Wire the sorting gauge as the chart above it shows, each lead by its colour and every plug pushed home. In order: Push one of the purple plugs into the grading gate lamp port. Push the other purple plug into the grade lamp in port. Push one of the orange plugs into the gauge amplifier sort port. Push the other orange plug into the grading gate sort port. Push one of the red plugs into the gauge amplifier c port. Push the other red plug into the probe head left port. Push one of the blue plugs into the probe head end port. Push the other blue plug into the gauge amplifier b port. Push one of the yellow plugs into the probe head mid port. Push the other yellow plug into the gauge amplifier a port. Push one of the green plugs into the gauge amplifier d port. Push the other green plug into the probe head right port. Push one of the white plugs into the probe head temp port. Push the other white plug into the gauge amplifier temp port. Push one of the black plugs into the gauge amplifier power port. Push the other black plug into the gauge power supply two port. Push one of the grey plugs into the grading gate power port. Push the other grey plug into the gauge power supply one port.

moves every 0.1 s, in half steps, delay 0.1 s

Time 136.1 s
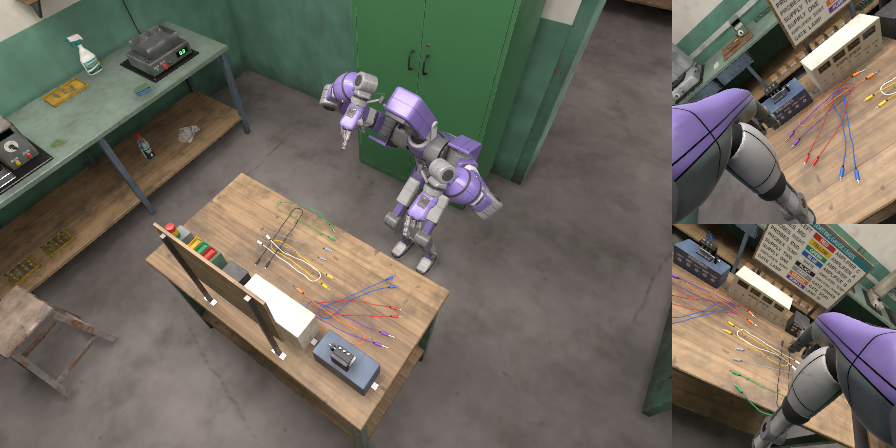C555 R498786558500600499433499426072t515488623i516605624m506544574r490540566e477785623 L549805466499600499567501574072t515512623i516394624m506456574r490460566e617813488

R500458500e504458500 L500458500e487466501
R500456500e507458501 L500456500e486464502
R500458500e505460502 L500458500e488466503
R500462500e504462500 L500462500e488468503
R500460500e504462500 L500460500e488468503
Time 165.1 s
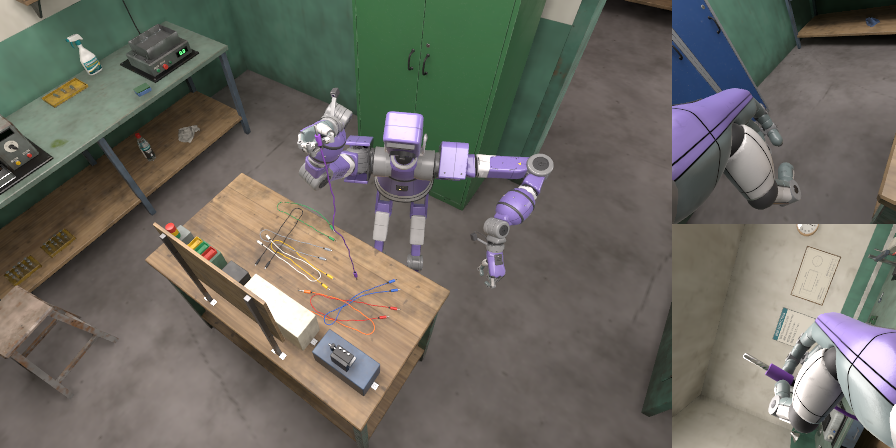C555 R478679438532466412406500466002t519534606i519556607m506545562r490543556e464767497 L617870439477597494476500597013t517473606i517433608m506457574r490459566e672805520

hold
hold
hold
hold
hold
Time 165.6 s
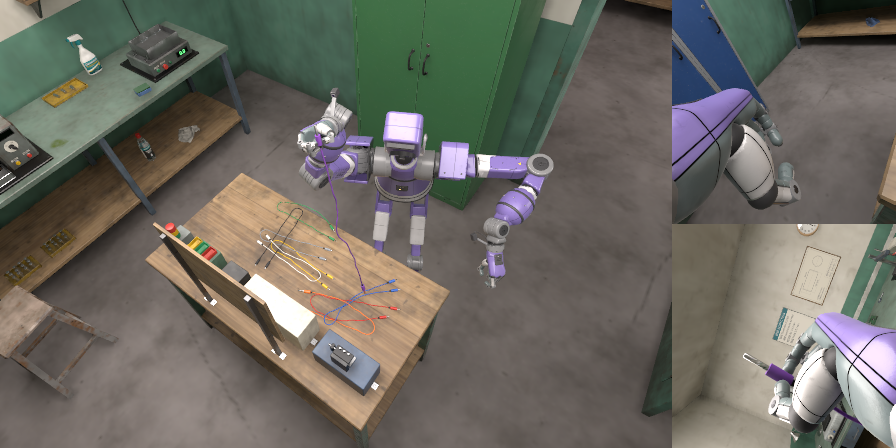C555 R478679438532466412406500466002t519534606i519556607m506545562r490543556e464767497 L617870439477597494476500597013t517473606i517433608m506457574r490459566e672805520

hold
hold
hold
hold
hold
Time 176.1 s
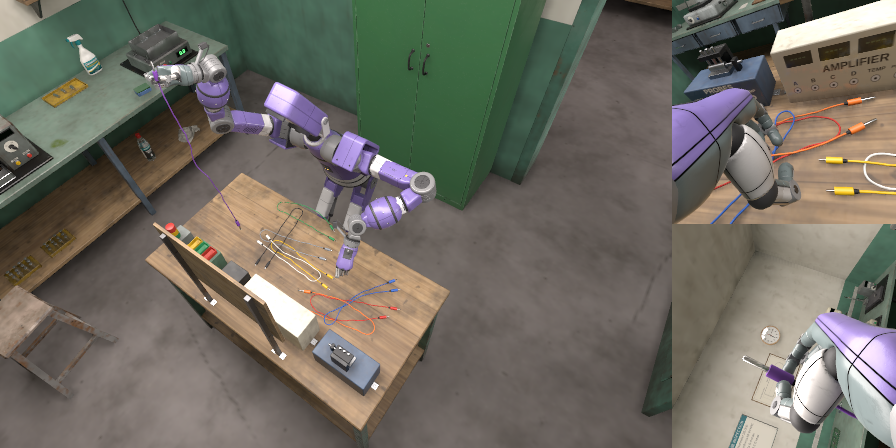C555 R352679520488466407401500513001t518534606i519556607m506545562r490543556e366767579 L476870458477597505522500598013t517473606i517433608m506457574r490459566e562805506

hold
R518520501500492500500
R538540503500484500500
R554560503500478500500
R565572505500472500500
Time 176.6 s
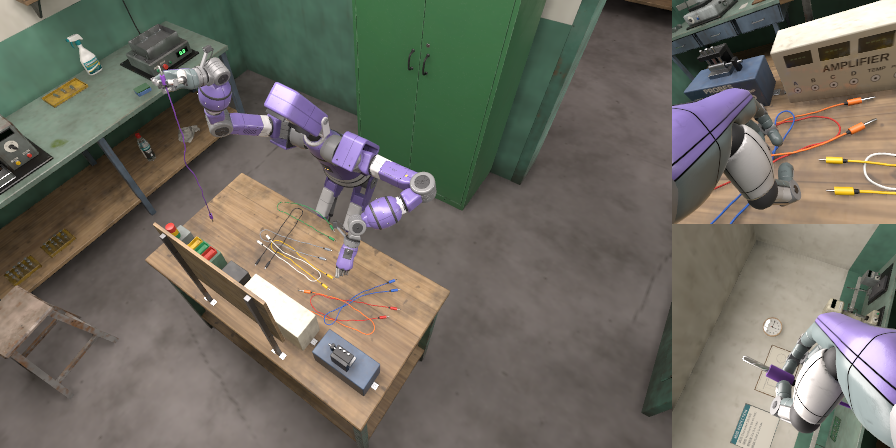C555 R357685520495465406400500505001t518534606i519556607m506545562r490543556e364771578 L476870458477597505522500598013t517473606i517433608m506457574r490459566e562805506

R573578503502470499500e472556497
R571578504502470499500e477554497
R573578503500468500500e477560497
R571578504501468502500
R565576509503468501500
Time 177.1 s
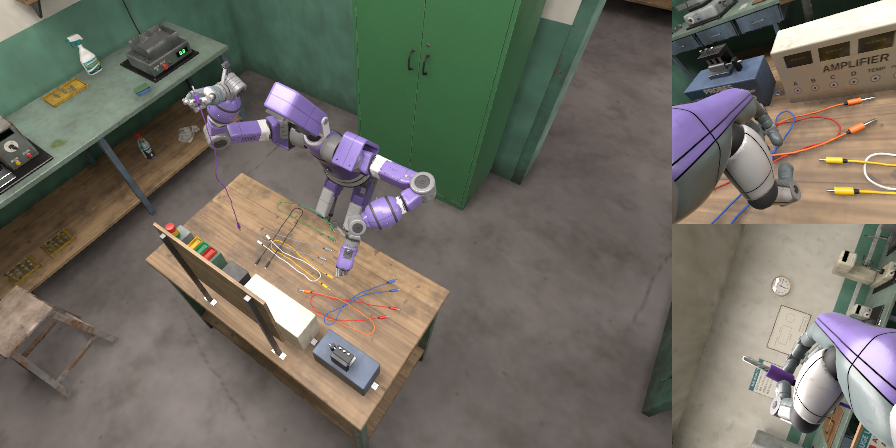C555 R378706522521465409402500478001t518534606i519556607m506545562r490543556e357786577 L476870458477597505522500598013t517473606i517433608m506457574r490459566e562805506

R548572514502466499500
R501552532502464499500
R452532551503464501500
R423516564501466502500
R414512568500466500500
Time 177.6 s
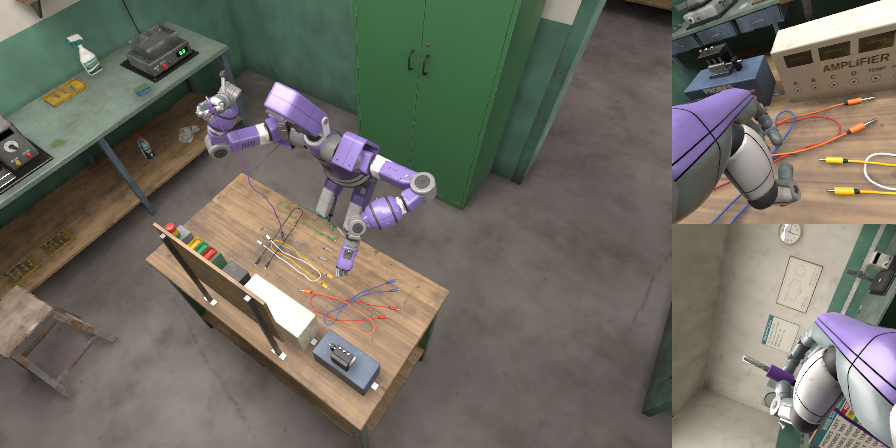C555 R380720531547466419414500450001t518534606i519556607m506545562r490543556e351804580 L476870458477597505522500598013t517473606i517433608m506457574r490459566e562805506

R413512566500468500500
R417512564498468501500
R418514563500468500500
R420520558503472503500
R429544548508484509500
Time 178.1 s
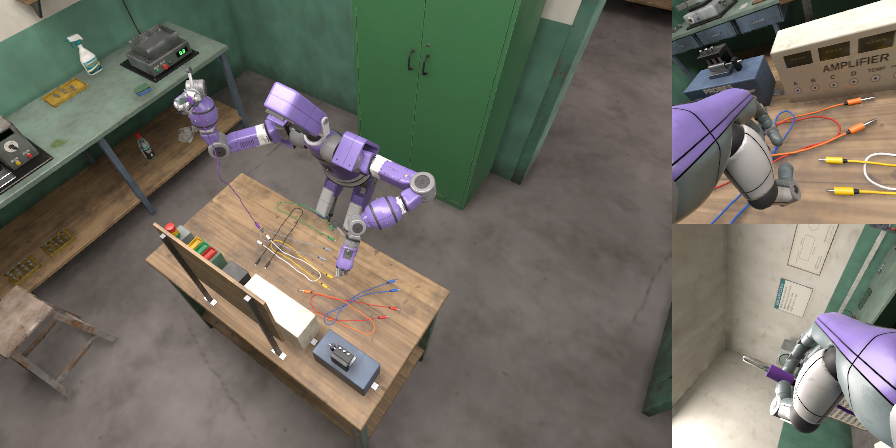C555 R358723549569466436432500427001t518534606i519556607m506545562r490543556e347815592 L476870458477597505522500598013t517473606i517433608m506457574r490459566e562805506

R442572532514498518500
R456590519520510522500
R464598511524514525500
R468598507524516525500e503544538
R468598507524516525500e506542534
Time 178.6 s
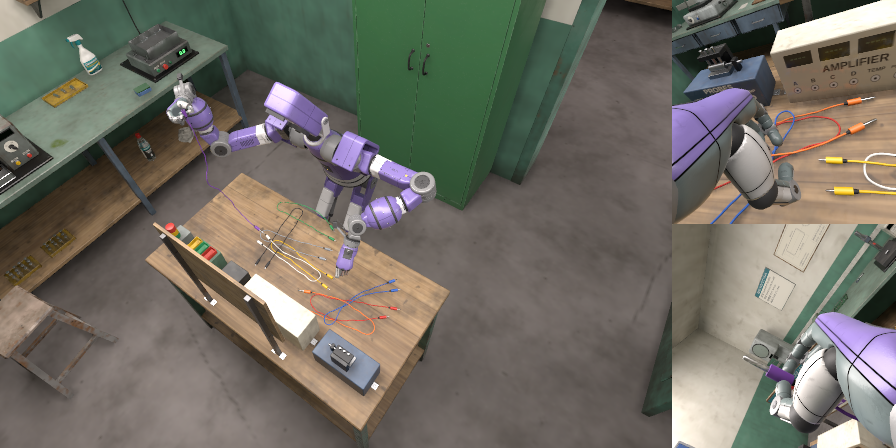C555 R344745555571489430430500429001t518534606i519556607m506545562r490543556e346823603 L476870458477597505522500598013t517473606i517433608m506457574r490459566e562805506

R468600507525516524500
R467600510527518523500
R467600510528518520500
R468598507528516520500
R468600507530516520500
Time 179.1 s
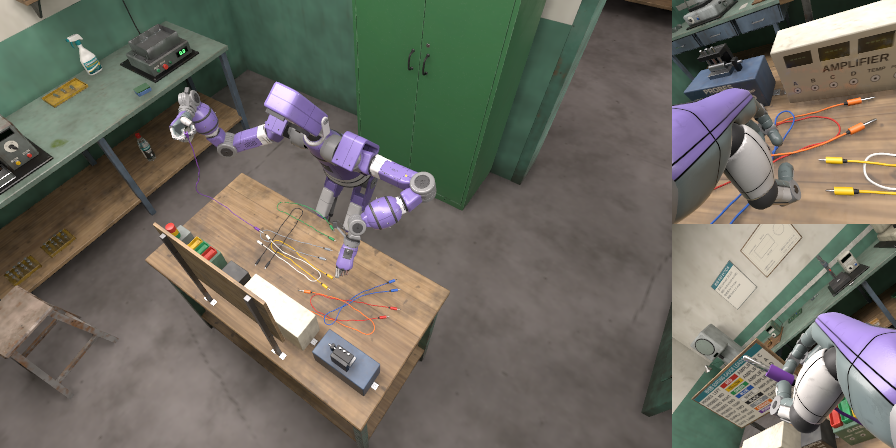C555 R335773557558520421419500441001t518534606i519556607m506545562r490543556e349835614 L476870458477597505522500598013t517473606i517433608m506457574r490459566e562805506

R468600507529516518500e517538530
R468598507529516518500e520536541
R470598506529516518500e524530555
R472598506530518515500
R478598501531520511500t503520488i504483490
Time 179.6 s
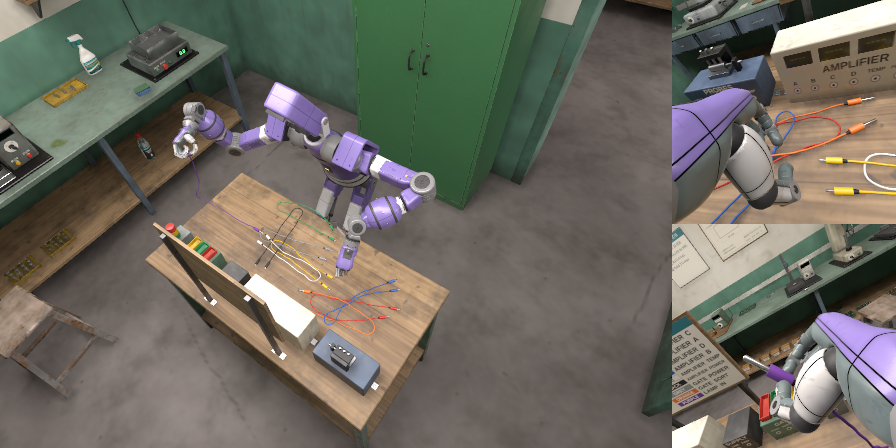C555 R326801559540549423411500454001t518534606i519556607m506545562r490543556e354845625 L476870458477597505522500598013t517473606i517433608m506457574r490459566e562805506

R487594490531522506500
R496590485531524502500
R504584479529526496500
R512582473527526493500i504482488
R519580468525528492500
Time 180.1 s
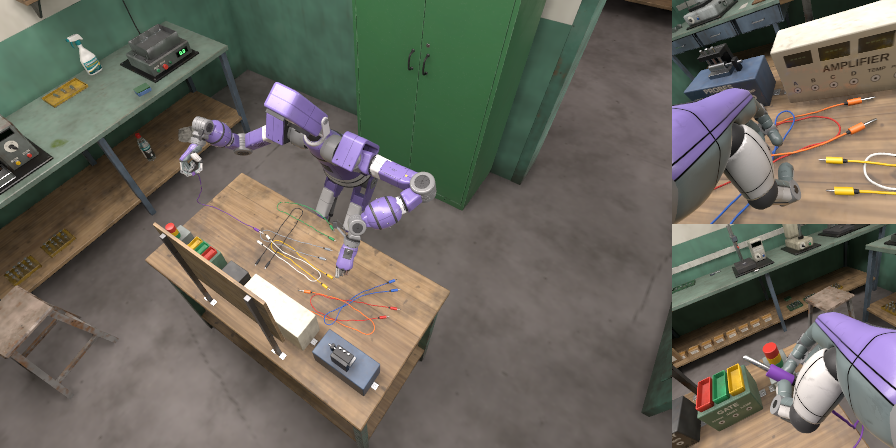C555 R324826556523570433403508475001t518535605i518557608m506545562r490543556e360852632 L476870458477597505522500598013t517473606i517433608m506457574r490459566e562805506

R521574467523528488500
R522574465522526484500e493496490
R524576464522526484500e488486492
R524576464521526482500e483478492
R525580463520528481500e481478482
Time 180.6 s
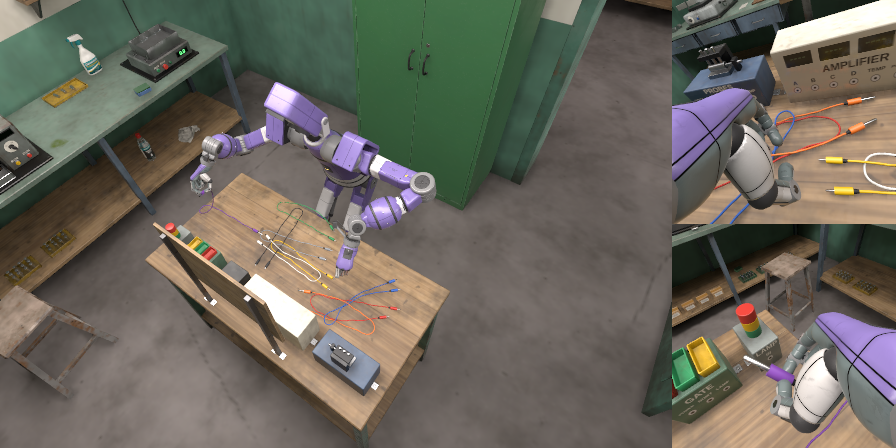C555 R329848547517581444403523503001t518535605i519557608m506545562r490543556e360852631 L476870458477597505522500598013t517473606i517433608m506457574r490459566e562805506

R523580462519526479500e485488470
R523580462517526480500e489496459
R524584459517526478500e493502453
R524584459517524478500e499510446
R521578458516522482500t503518489i504482487e503514440
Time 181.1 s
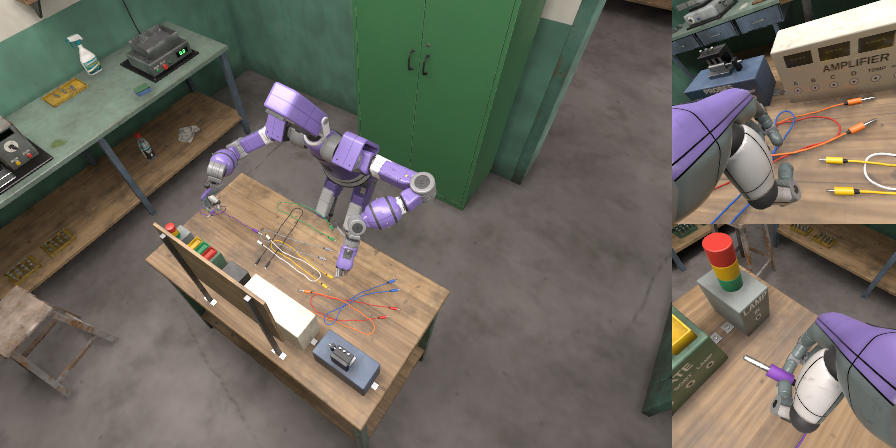C555 R336870537521586453413539531001t518535605i519557608m506545562r490543556e356850622 L476870458477597505522500598013t517473606i517433608m506457574r490459566e562805506

R516572456516522487500e502510438
R512564458515520489500e505510437
R509556461515516489500
R509550466513514490500
R507538475510510493500
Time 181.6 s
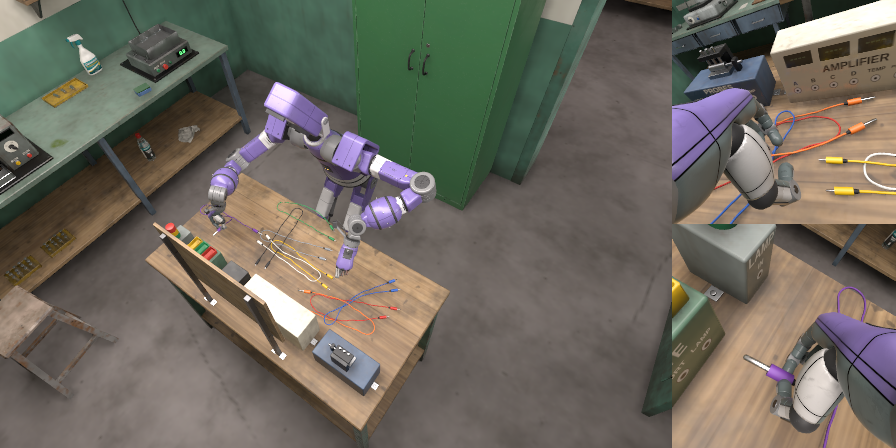C555 R340888527525589462426543552001t518535605i519557608m506545562r490543556e358853605 L476870458477597505522500598013t517473606i517433608m506457574r490459566e562805506

R504520485506506498500
hold
R500500500
hold
hold
R490506491498500501500
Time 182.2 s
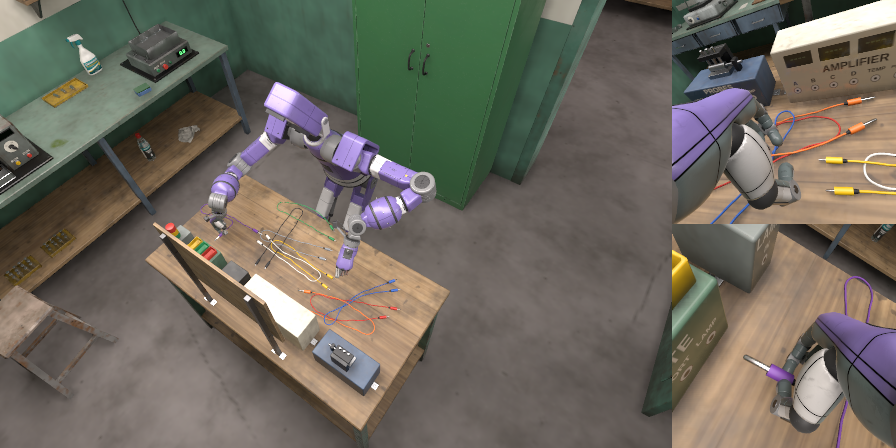C555 R340892524525590464429542556001t518535605i519557608m506545562r490543556e360854599 L476870458477597505522500598013t517473606i517433608m506457574r490459566e562805506

R480510483498498501500
R474512474498496501500
R472512471
R478508475
R485502480498500501500t502518490i504482486
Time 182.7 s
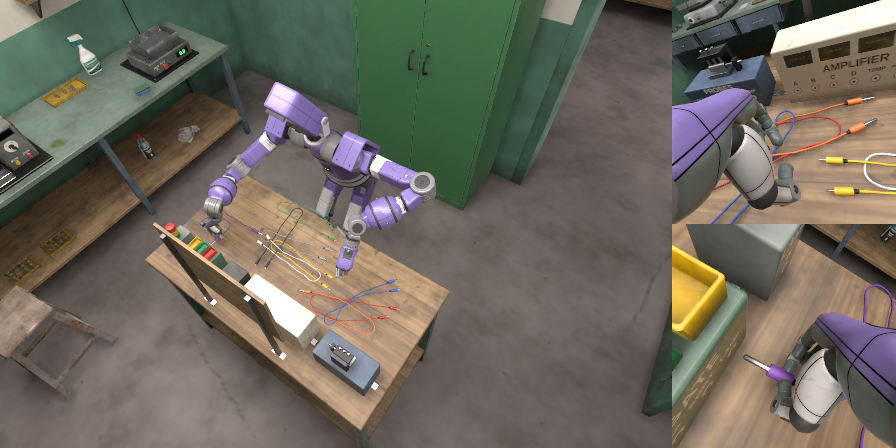C555 R335894518525590464428543554001t518535605i519557608m506545562r490543556e360854595 L476870458477597505522500598013t517473606i517433608m506457574r490459566e562805506

R489500490
R492500492
hold
R499500498
hold
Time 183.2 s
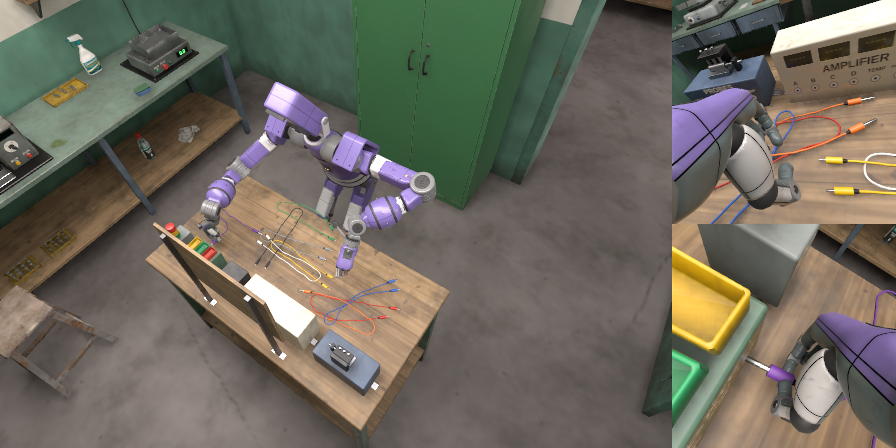C555 R333894516525589463427543554001t518535605i519557608m506545562r490543556e360852591 L476870458477597505522500598013t517473606i517433608m506457574r490459566e562805506

hold
R498500494
R493500490
R492500486
R490500487
R489498485
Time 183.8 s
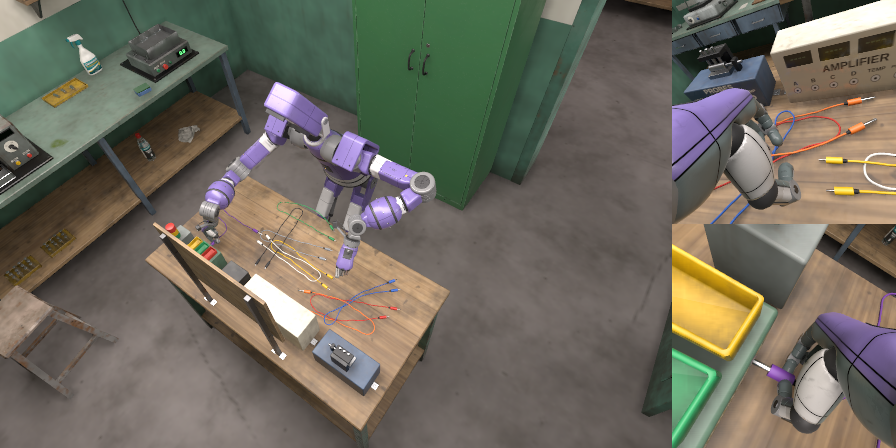C555 R331895514525590463428543554001t517535605i519557608m506545562r490543556e360852589 L476870458477597505522500598013t517473606i517433608m506457574r490459566e562805506

R488498481
R488498483
R489496485t504517491
R488498483
R489498481
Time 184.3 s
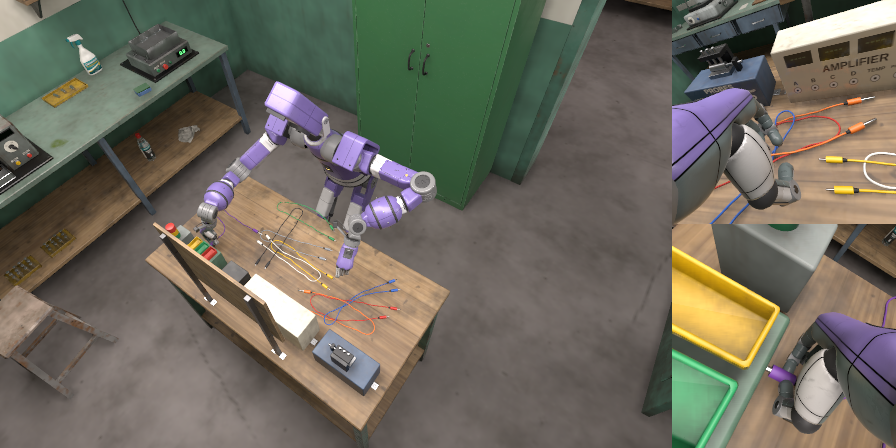C555 R330894512525590463428543555001t516535605i518557608m506545562r490543556e361851586 L477870458477597505522500598013t517473606i517433608m506457574r490459566e562805506

R490498482t504518490i504482488
R493498488
hold
R496498491
hold
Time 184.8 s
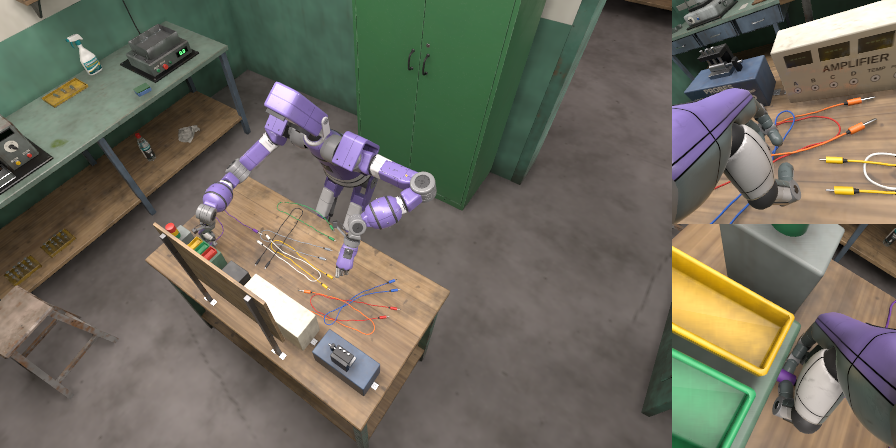C555 R329894510525590463428543555001t516535605i518557608m506545562r490543556e361850584 L477870458477597505522500598013t517473606i517433608m506457574r490459566e562805506

hold
hold
R496498491
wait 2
R498498494t503514493i503486491
R499500498t501505498i501494498
R500500500500500500500t500499500i500499500
Rt500499500i500501500
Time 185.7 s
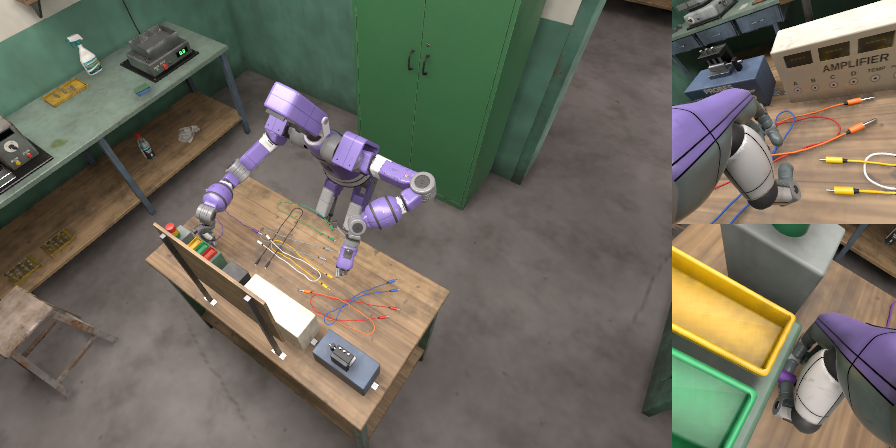C555 R328894510525589463428543554001t516535605i518558608m506545562r490543556e361850584 L476870458477597505522500598013t517473606i517433608m506457574r490459566e562805506

R500502500t500498499i500501499
R501500502t500498499i500502499
R499488509t500494500i499506499m500499502r500499502
R499476518t500491502i499508499m500499505r500499505
R506466534t501495501i499506500m500499506r500499505e483494536
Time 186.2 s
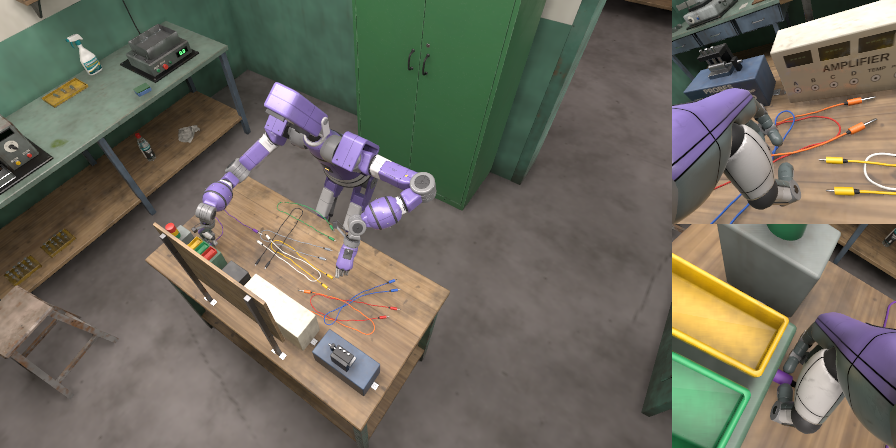C555 R328893511525590463428543555009t516530605i518563607m506545563r490542557e361850585 L476870458477597505522500598013t517473606i517433608m506457574r490459566e562805506

R517458549t502499501m500500506r500499506
R528454566500496500500t501502500m500500506r500499505
R535458572503488501500i500499500m500500505r500499504e475486578
R528472560505478502500e470468572
R513484540506468504500m500500502e475464554
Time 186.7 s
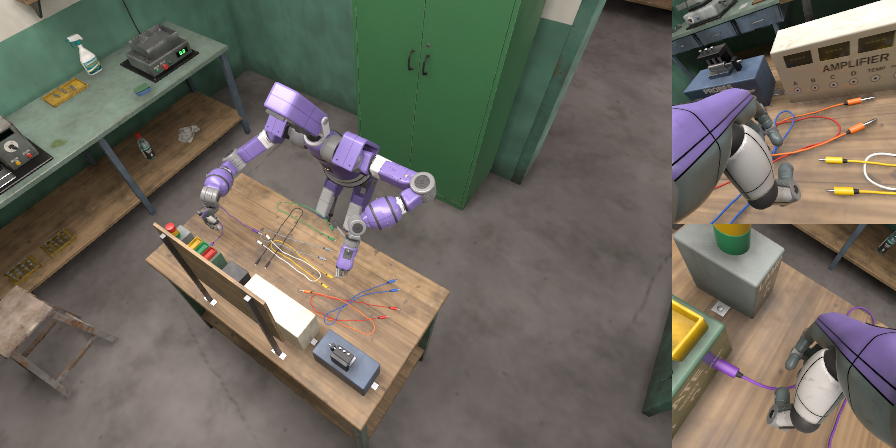C555 R335882527525590465424541551013t517527606i517567607m506544573r490541565e356848600 L476870458477597505522500597013t517473606i517433608m506457574r490459566e562805506

R501494523505464507500r500500501e483474538
R496498515505464507500
R495500513503464507500
R493498514503464507500
R493500514504462509500
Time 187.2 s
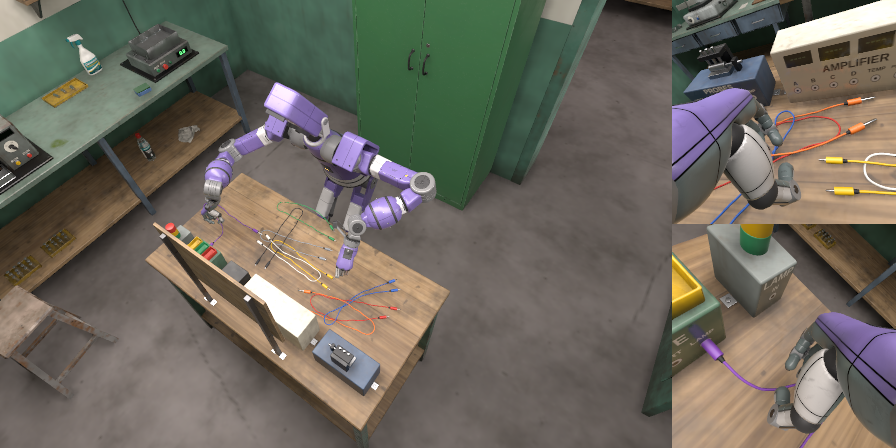C555 R335881533528593478409534525013t517528606i517566607m506544574r490540566e351842610 L476870458477597505522500598013t517473606i517433608m506457574r490459566e562805506

R495500513501464508500
R495500513499464509500
R495500513499464509500
R500502511499464509500
R506502508499466509500
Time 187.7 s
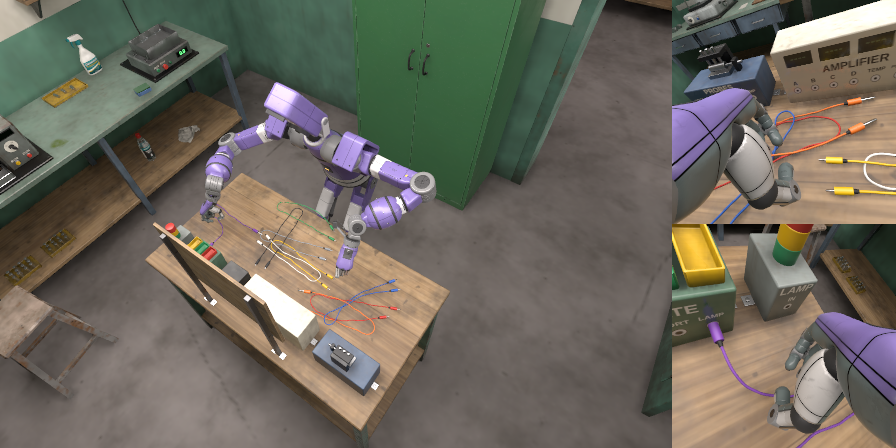C555 R333881537526596488404525493013t517528606i517566607m506544574r490541566e350839618 L476870458477597505522500598013t517473606i517433608m506457574r490459566e562805506

R515502509499464509500
R525506507498464510500
R535508505497464508500
R540510502497464508500
R544510501497466508500
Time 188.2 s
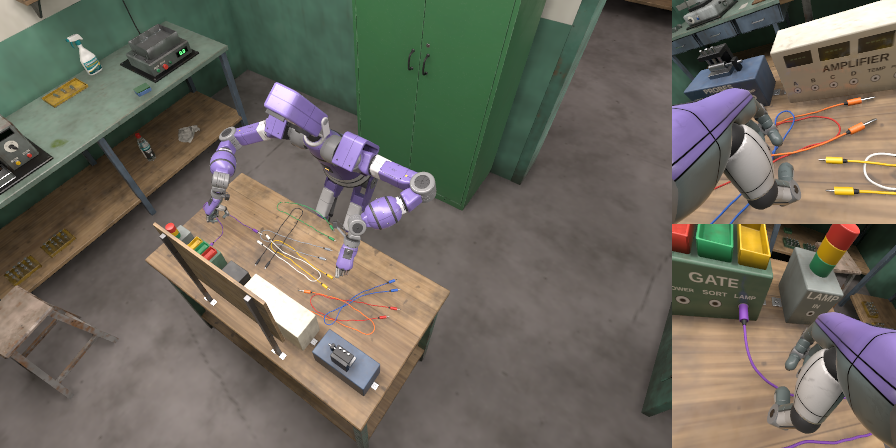C555 R338882538521598494409518464013t517528606i517566607m506544574r490541566e351838626 L476870458477597505522500598013t517473606i517433608m506457574r490459566e562805506

R546510502495464509500
R546510502494464507500
R545510503494464507500
R546510500494464507500
R546510502493464505500
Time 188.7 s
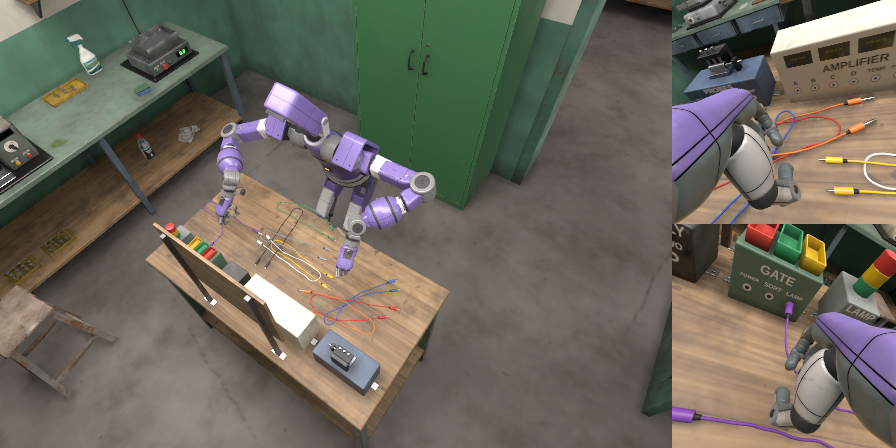C555 R351885539514599496427508433013t517528606i517566607m506544574r490541566e352837632 L476870458477597505522500598013t517473606i517433608m506457574r490459566e562805506

R546510502493464505500
R545510503493464505500
R538508501493470505500
R530508500494478502500
R517504499498488501500
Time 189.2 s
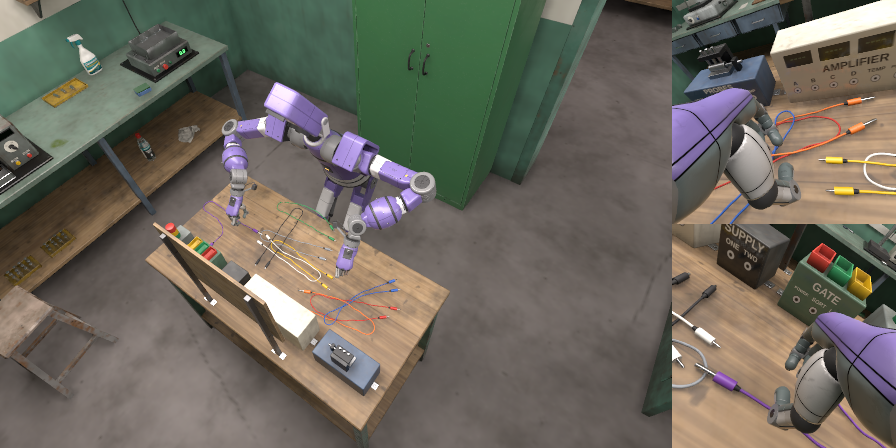C555 R362887539510599494450500413013t517528606i517566607m506544574r490541566e353835637 L476870458477597505522500598013t517473606i517433608m506457574r490459566e562805506

hold
R500500500
hold
R502502499
R510512493499504498500
R523526488499508498500
R535538481500512500500
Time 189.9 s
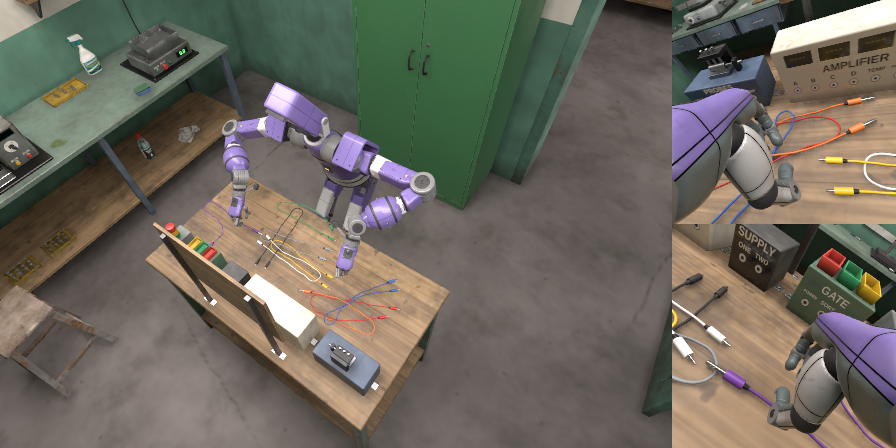C555 R364889539511599494452500412013t517528606i517566607m506544574r490541566e354837637 L476870458477597505522500598013t517473606i517433608m506457574r490459566e562805506

R543546477500514500500
R536548482500510500500
R523546488500506500500
R508534494
R504524498
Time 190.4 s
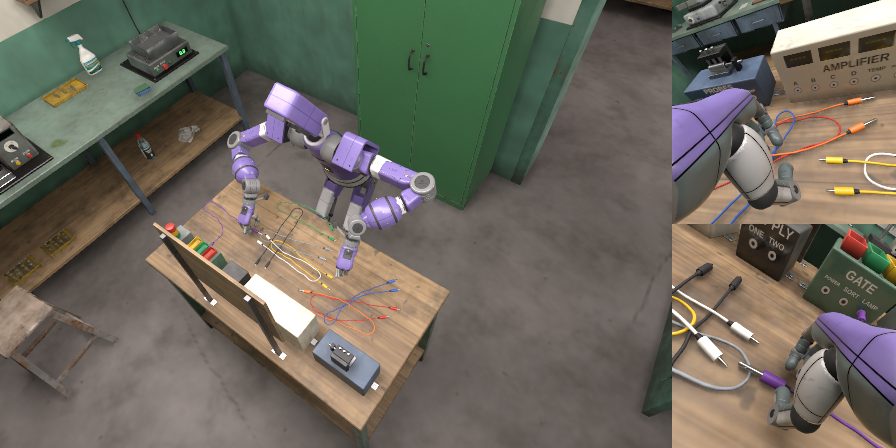C555 R373900534511599493444500417013t517528606i517566607m506544574r490541566e357849630 L476870458477597505522500598013t517473606i517433608m506457574r490459566e562805506

R500510500
hold
hold
Rt501505500i501496500
hold
Ri500496500
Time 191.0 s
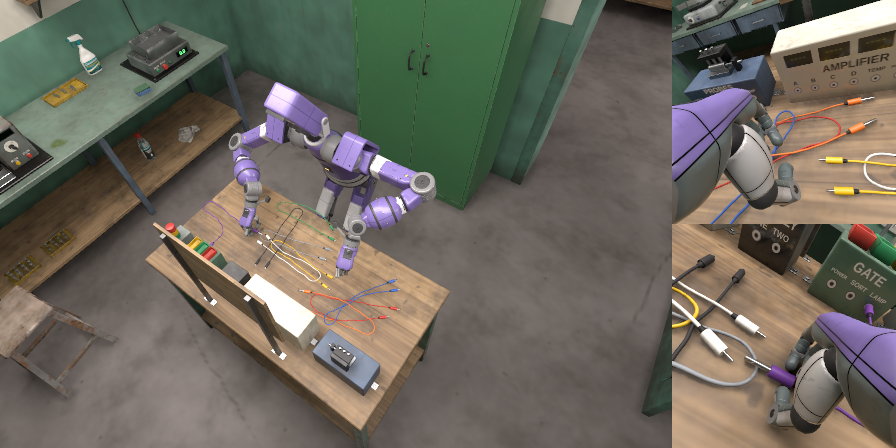C555 R373903534511599493444500417012t517528606i518566607m506544574r490541566e358851630 L476870458477597505522500598013t517473606i517433608m506457574r490459566e562805506

Ri500496500
Ri500496501
Rt500501501i501496501
Rt500503500i501495500
Rt500502499i500497499
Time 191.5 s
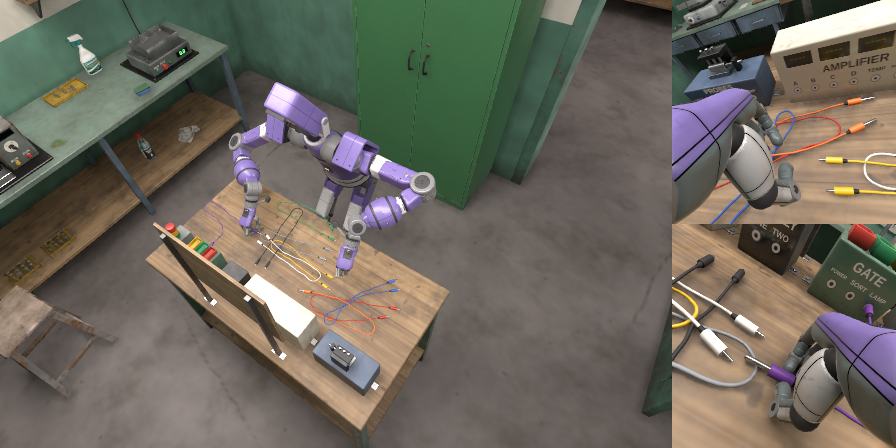C555 R373903534511599493444500417004t518532606i518560608m506544574r490541566e358851630 L476870458477597505522500598013t517473606i517433608m506457574r490459566e562805506

Rt501510494i502491494m500500498r500500497
Rt502517490i503485489m500500497
R500496500t502519489i503483488m500500497r500500497
R500486500t502518490i503482489m500500497r500500497
R498466501m500500497
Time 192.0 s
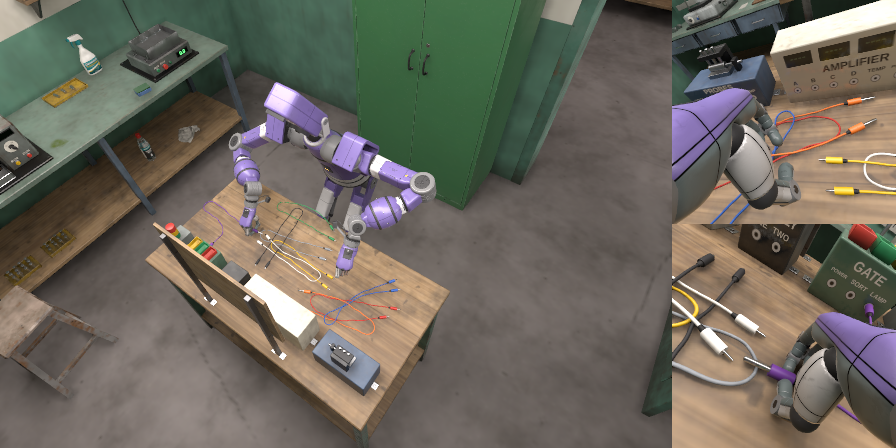C555 R373903534511599493444500417000t518535604i519558606m506544571r490541563e358851630 L476870458477597505522500598013t517473606i517433608m506457574r490459566e562805506

R494446502m500500497r500500497e485472500
R493438505m500500497r500500497e483466501
R492442506
R493460505m500500497r500501497
hold
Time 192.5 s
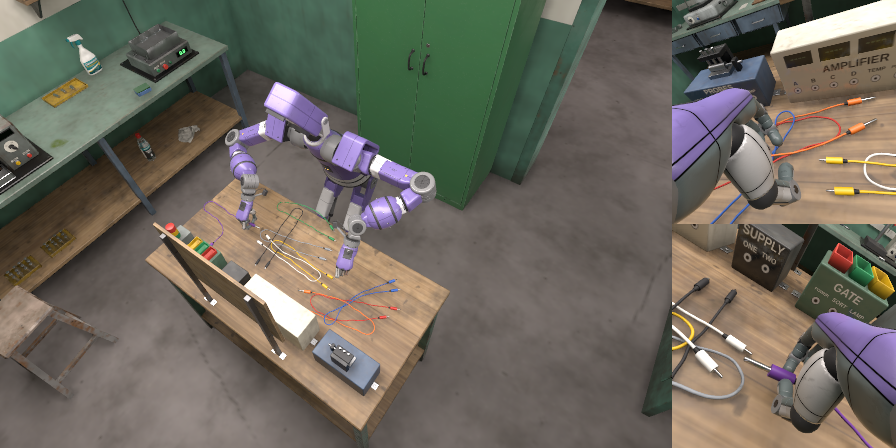C555 R372890535511599493444500417000t517536605i519558607m507544567r490541559e355844631 L476870458477597505522500598013t517473606i517433608m506457574r490459566e562805506

R500496500t503517490m500500497
Rm500501498r500501499
hold
R494500501500506500500
R485500504502514499500
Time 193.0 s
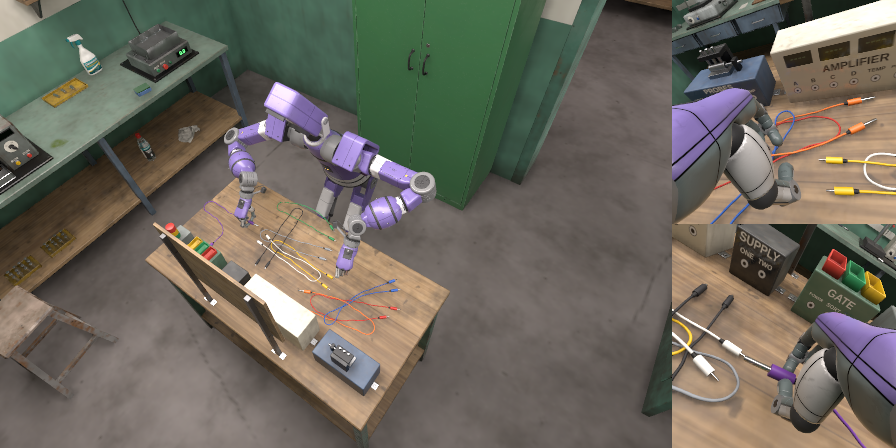C555 R372888535511599493444500417000t517536605i518558607m507545563r490542556e355843631 L476870458477597505522500598013t517473606i517433608m506457574r490459566e562805506

R475500507506524498500
R467500510507530495500
R461500510507534495500
R459500511507536495500
R461500510506536493500
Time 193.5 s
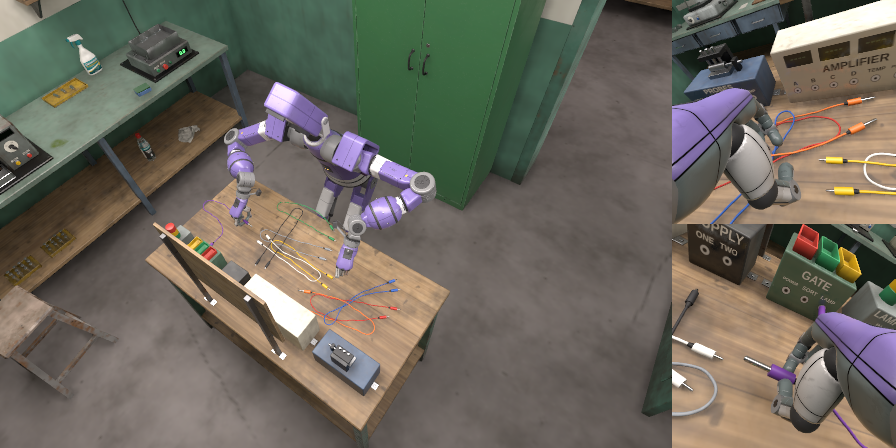C555 R364888537513599494427505432001t517536605i518558607m507545563r490542556e355844630 L476870458477597505522500598013t517473606i517433608m506457574r490459566e562805506

R460500513508536492500
R459500511506536493500
R461500510505536491500
R461500510503536492500e496496491
R459500511503536492500
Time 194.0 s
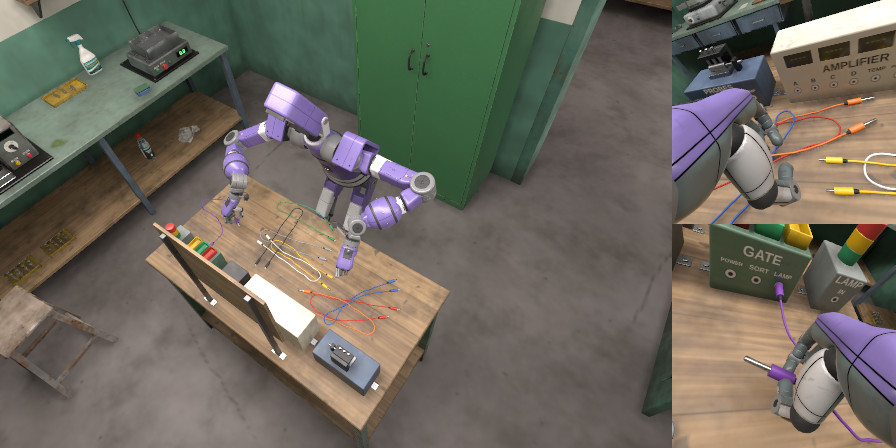C555 R354888540518598494410514460001t518536605i518558607m507545563r490542556e354845628 L476870458477597505522500598013t517473606i517433608m506457574r490459566e562805506

R460500513503536492500
R460500513503536492500
R461500510503536492500
R461500510502536490500
R461498510501536491500
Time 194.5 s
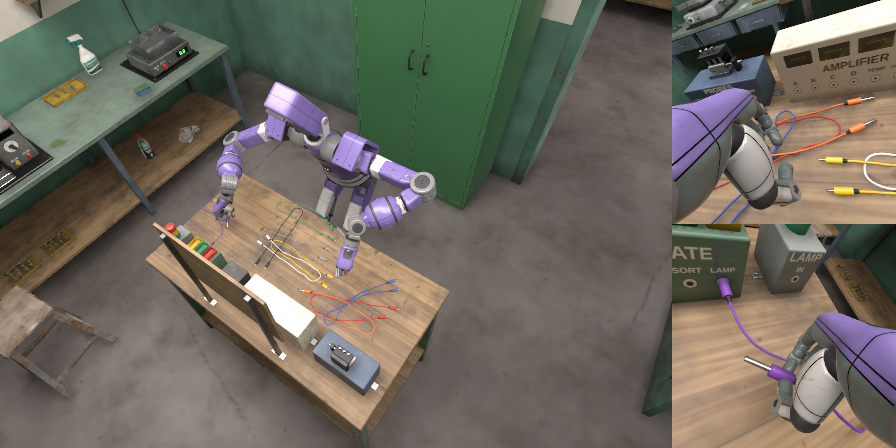C555 R343888543523597490403523493001t518536605i518558607m507545563r490542556e354844625 L476870458477597505522500598013t517473606i517433608m506457574r490459566e562805506

R459498511499536492500
R461500510499536492500
R461502510499536492500
R459500511499536492500
R462500512499536492500
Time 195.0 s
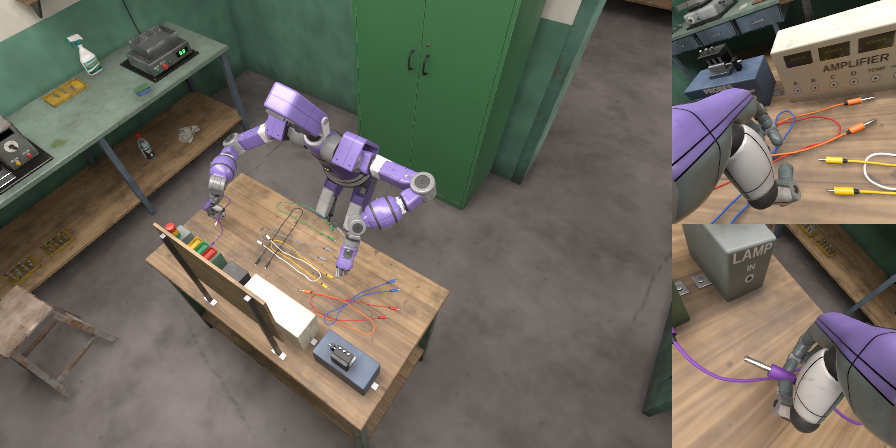C555 R333888546527594481408531525001t518536605i518558607m507545563r490542556e354845623 L476870458477597505522500598013t517473606i517433608m506457574r490459566e562805506

R462500512497536493500t503517491i504482488m500500499r500501499
R461500510497536493500e497494493
R457502506497536493500
R452506501495534493500
R457512490496528495500
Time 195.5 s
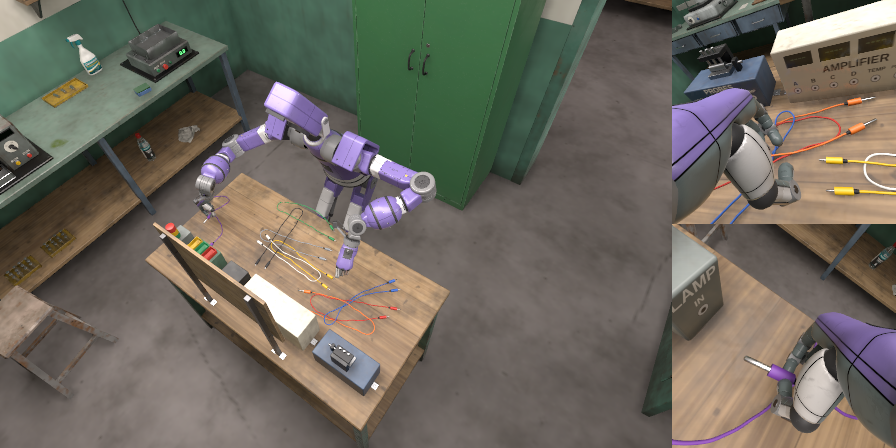C555 R322888548526592469424539552001t518536605i519558607m507545562r490543555e353844620 L476870458477597505522500598013t517473606i517433608m506457574r490459566e562805506

R465516480
R480514478500504500500
R490506487
R497502497
hold
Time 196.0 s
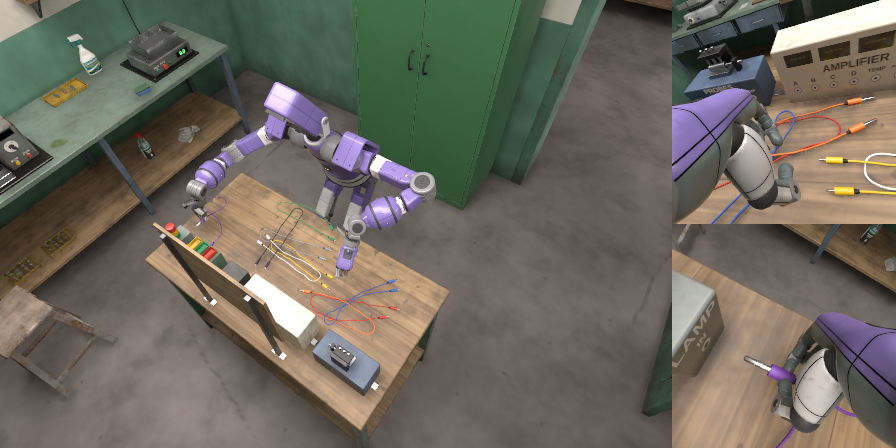C555 R314891544524590464433542561001t518536605i519558607m507545562r490543555e353846613 L476870458477597505522500598013t517473606i517433608m506457574r490459566e562805506

hold
R493506490498498501500
R484514478
R478516470498496501500
R475516467498496501500
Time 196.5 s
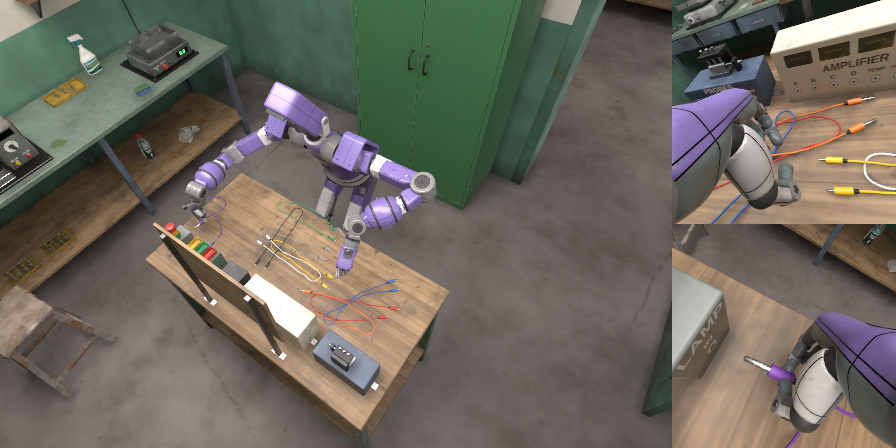C555 R313892542524590464432542560001t518536605i519558607m507545562r490543555e353846611 L476870458477597505522500598013t517473606i517433608m506457574r490459566e562805506

R478510470
R486504478
R490498487
R492500492
R497500497
